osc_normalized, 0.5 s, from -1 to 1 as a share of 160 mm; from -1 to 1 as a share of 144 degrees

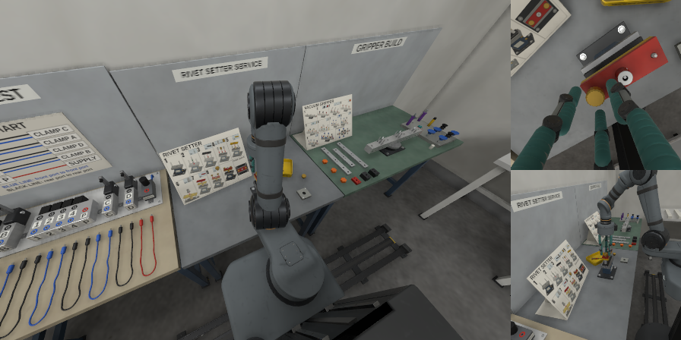R 488 -86 205, 1 0 -100, 15 -99 0, 43. Camera 12 138 824, 60 -26 -75, -40 -92 0

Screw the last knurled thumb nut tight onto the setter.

[0.004, -0.264, 0.291, 0.000, 0.000, 0.181, 0.33]
